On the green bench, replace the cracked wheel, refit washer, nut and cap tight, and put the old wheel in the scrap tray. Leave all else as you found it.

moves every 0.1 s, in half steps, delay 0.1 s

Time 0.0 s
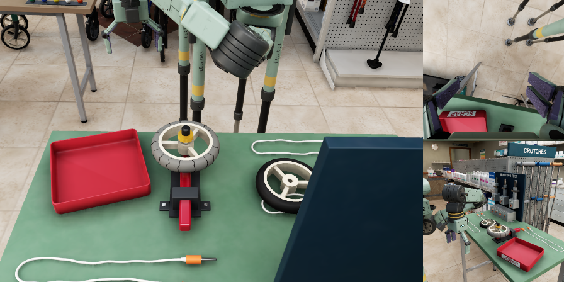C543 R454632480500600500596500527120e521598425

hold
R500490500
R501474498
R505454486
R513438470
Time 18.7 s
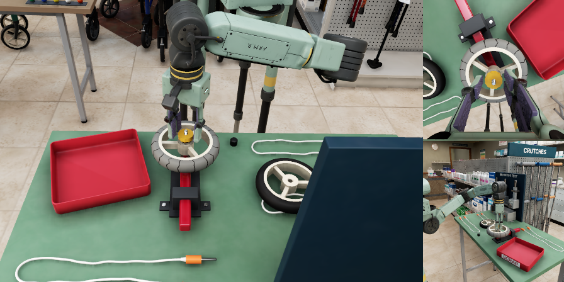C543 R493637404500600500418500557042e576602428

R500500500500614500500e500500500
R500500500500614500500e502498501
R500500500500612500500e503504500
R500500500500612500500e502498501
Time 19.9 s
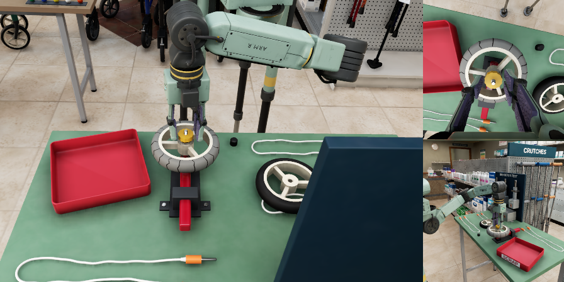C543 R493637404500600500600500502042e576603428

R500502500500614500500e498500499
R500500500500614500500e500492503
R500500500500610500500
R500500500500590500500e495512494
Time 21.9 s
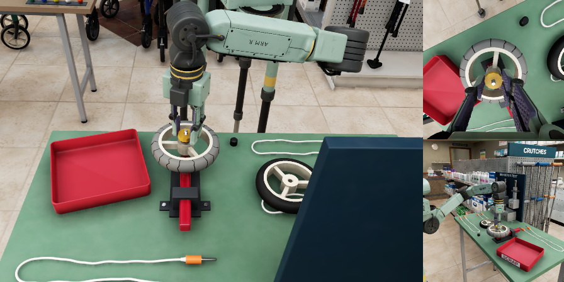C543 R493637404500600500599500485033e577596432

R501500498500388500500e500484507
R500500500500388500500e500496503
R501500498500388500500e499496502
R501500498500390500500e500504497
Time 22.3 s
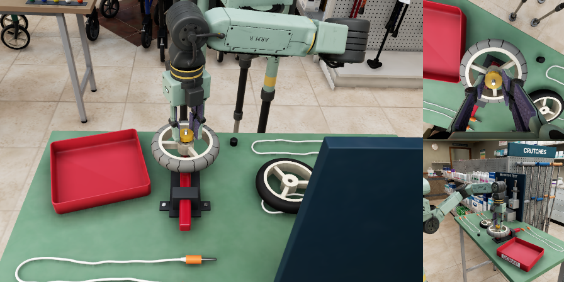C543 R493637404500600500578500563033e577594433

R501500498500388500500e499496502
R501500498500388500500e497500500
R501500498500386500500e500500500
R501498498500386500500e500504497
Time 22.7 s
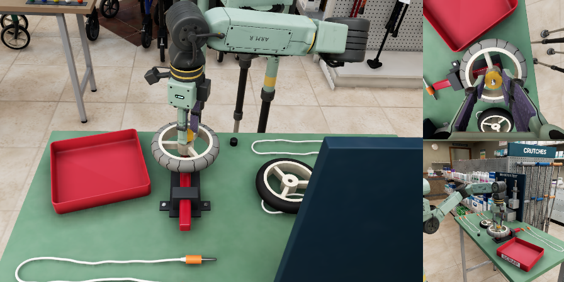C543 R493637404500600500505500600033e577594433

R500498500500388500500e499494502
R500498500500388500500e499498502
R500498500500386500500e498502499
R501498498500386500500e500500500
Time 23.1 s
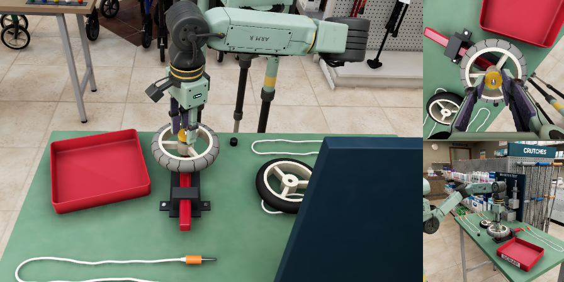C543 R493637404500600500429500571033e577594433

R500498500500386500500e500498500
R500498500500388500500e499496502
R500498500500390500500e497502498
R500498500500386500500e500494503
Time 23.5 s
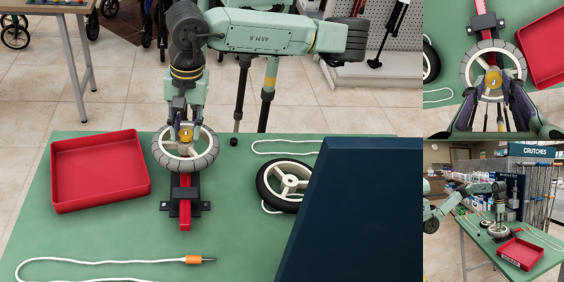C543 R493637404500600500400500495033e577594433

R500498500500388500500e500498500
R500498500500390500500e500500500
R500498500500388500500e498502499
R500498500500388500500
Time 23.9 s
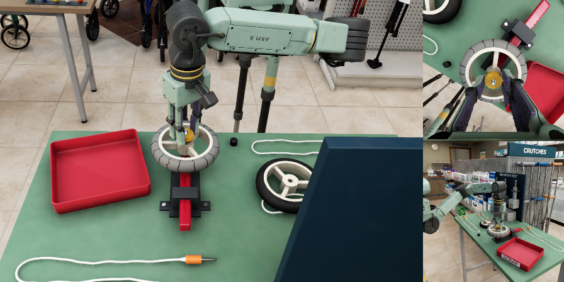C543 R493637404500600500437500423033e577594433

R500498500500390500500e500486507
R500498500500408500500e498500499
R500498500500430500500
R500498500500462500500
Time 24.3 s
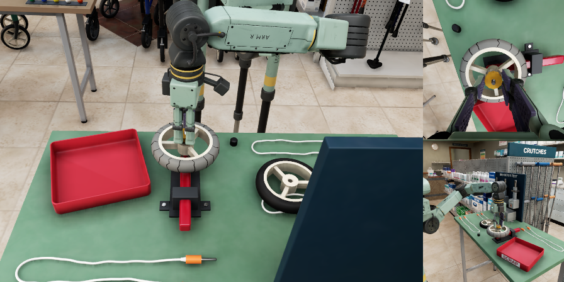C543 R493637404500600500500500400033e577591434

hold
hold
R500500500500500500510
R500500500500500500508
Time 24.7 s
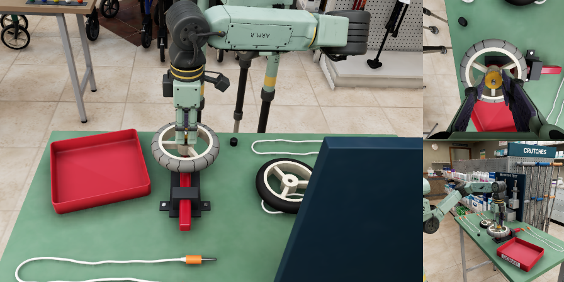C543 R493637404500600500505500400034e577591435

hold
R500500500
R500500500500504500500
R500500500500526500500
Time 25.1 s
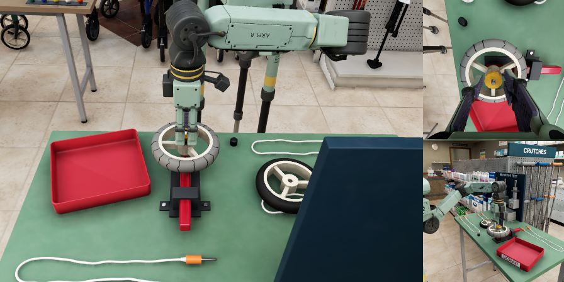C543 R493637404500600500504500400041e577591435

R500500500500552500500
R500500500500580500500e497534480
R500500500500602500500
R500500500500610500500
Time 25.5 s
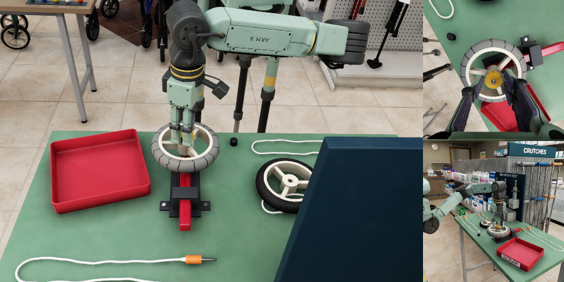C543 R493637404500600500451500413041e577597431

R500500500500612500500e491542478
R500500500498614499500e494524488
R500502500498614499500e496510495
R500500500500614500500e499496502
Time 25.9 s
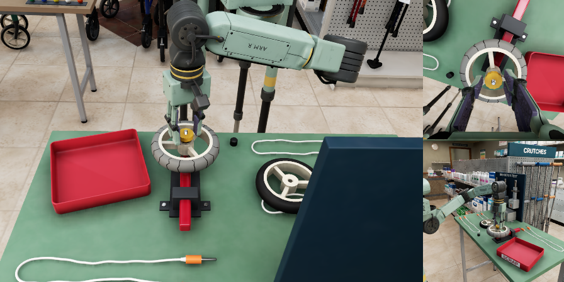C543 R493637404500600500402500478041e576603429

R500500500501612498500e500498500
R500500500500610500500e499494502
R500500500500614500500e500500500
R500500500500612500500e502498501
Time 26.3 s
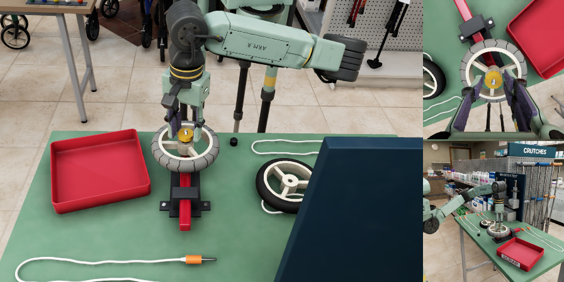C543 R493637404500600500419500558041e576602429

R500500500500610500500e500500500
R500500500500612500500e502498501
R500500500500612500500e500502500
R500500500500610500500e499496502
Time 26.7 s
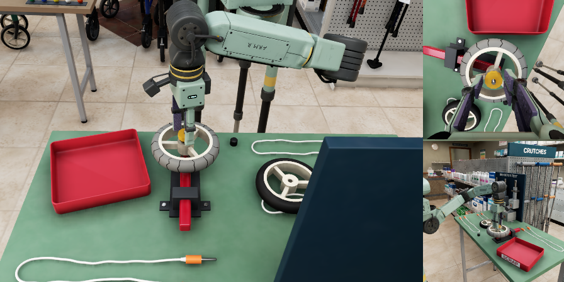C543 R493637404500600500487500599041e576602429

R500500500500614500500e500500500
R500498500500614500500e498508496
R500500500500614500500e497502498
R500502500500612500500e498502499
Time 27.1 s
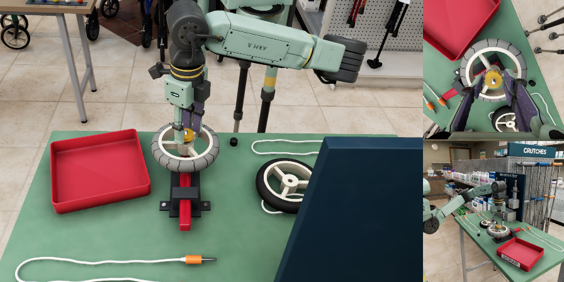C543 R493637404500600500566500575041e576602429

R500500500500612500500e499496502
R500500500501612498500e498500499
R500500500501614498500e500498500
R500500500500610500500e500500500
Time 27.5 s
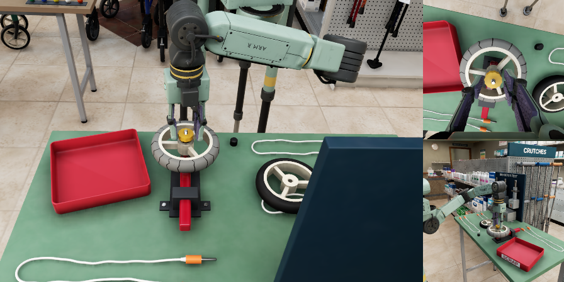C543 R493637404500600500600500501041e576602428

R500500500500612500500e500496503
R500500500500614500500
R500500500500610500500
R500500500500590500500e498508496
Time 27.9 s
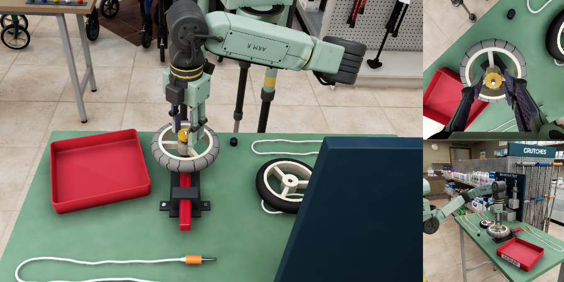C543 R493637404500600500568500427041e575605427

R500500500500566500500e502484507
R500498500500536500500
R500500500500512500500
hold
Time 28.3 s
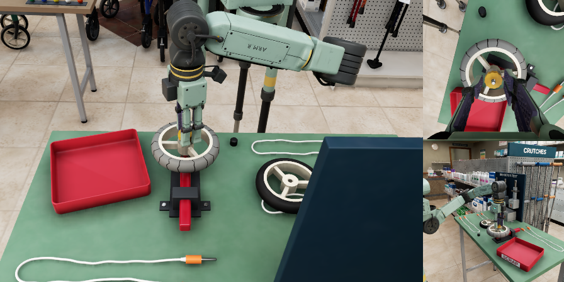C543 R493637404500600500542500409041e576604428

R500500500500500500487
hold
hold
hold
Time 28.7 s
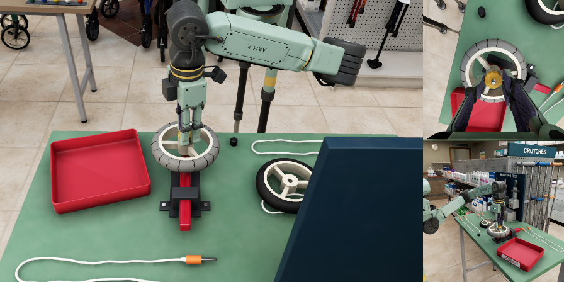C543 R493637404500600500542500409033e576604428

hold
hold
R501500498500494500495
R501500498500474500500
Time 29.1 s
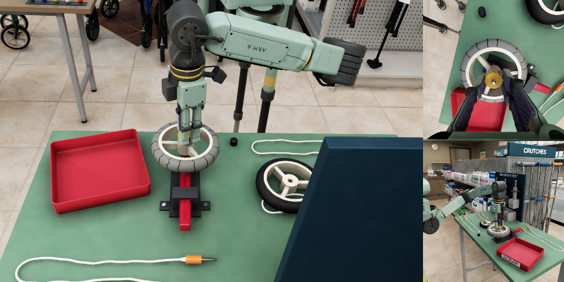C543 R493637404500600500543500410033e576604428

R501500498500448500500
R501500498500420500500
R501500498500398500500e504458521
R501500498500390500500
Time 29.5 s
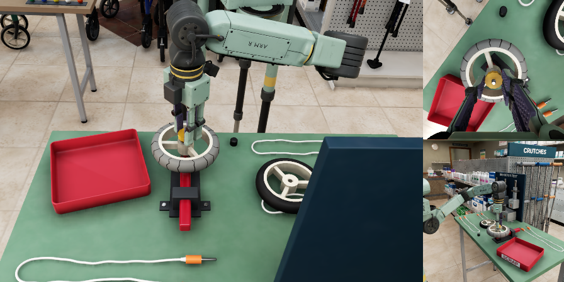C543 R493637404500600500584500445033e577598431

R501500498500386500500
R501498498500386500500e500482507
R501498498500386500500e498502496
R501498498500388500500e498500499
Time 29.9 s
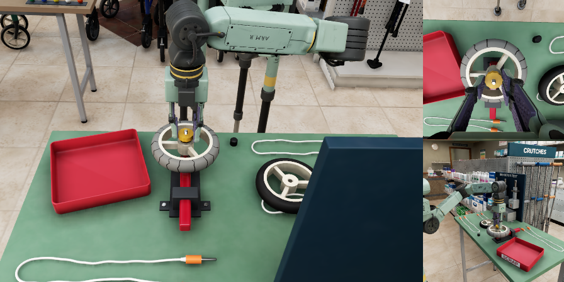C543 R493637404500600500597500525033e577594433

R501498498500386500500e499498502
R501498498500386500500e499494504
R500498500500388500500e498502499
R500498500500386500500e498500499
